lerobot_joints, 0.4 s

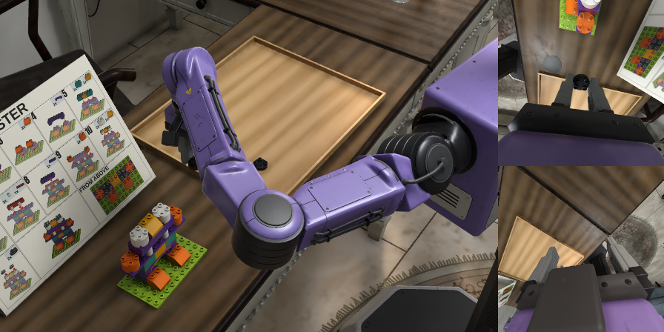R joints 134 30 46 60 91 118 -172, 594 -303 301, 0 0 -100, -52 -85 0, 94. L joints 142 84 47 112 -43 -117 -10, 432 409 151, 1 -1 -100, 97 24 1, 30. Torso joints 641. Camera -311 977 1069, 51 -49 -71, -69 -73 0
{"right_j1.pos": 134.5, "right_j2.pos": 30.3, "right_j3.pos": 45.9, "right_j4.pos": 59.6, "right_j5.pos": 90.7, "right_j6.pos": 117.9, "right_j7.pos": -171.9, "right_grip.pos": 100, "left_j1.pos": 141.6, "left_j2.pos": 83.7, "left_j3.pos": 47.1, "left_j4.pos": 111.7, "left_j5.pos": -42.7, "left_j6.pos": -117.2, "left_j7.pos": -10.3, "left_grip.pos": 32, "t1.pos": 640.8}

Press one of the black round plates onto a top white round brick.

{"right_j1.pos": 134.5, "right_j2.pos": 30.3, "right_j3.pos": 45.9, "right_j4.pos": 59.6, "right_j5.pos": 90.7, "right_j6.pos": 117.8, "right_j7.pos": -171.9, "right_grip.pos": 100, "left_j1.pos": 147.8, "left_j2.pos": 98.1, "left_j3.pos": 51.4, "left_j4.pos": 100.8, "left_j5.pos": -38.3, "left_j6.pos": -141.7, "left_j7.pos": -16.1, "left_grip.pos": 1, "t1.pos": 640.8}
